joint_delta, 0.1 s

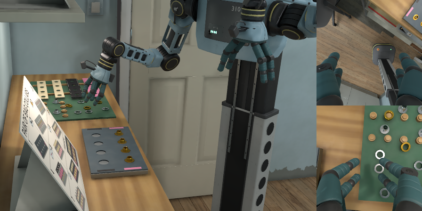R joints -16 24 16 122 19 -87 114, 411 -405 939, 39 -17 -91, -42 -91 -1, 37, tips 19 -26 131, 19 27 131, -19 27 131, -19 -27 131. L joints 126 65 -110 109 109 -98 133, 431 289 1210, 0 0 -100, 0 -100 0, 112, tips 19 66 131, 19 -66 131, -19 -66 131, -19 66 131. Torso joints 816. Base. Camera 1382 870 1494, -69 -64 -34, -69 72 5

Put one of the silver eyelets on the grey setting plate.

R506502498489502502498500t500500500i500501500m500500500r500500500 L496490499492501503501500 B510490500
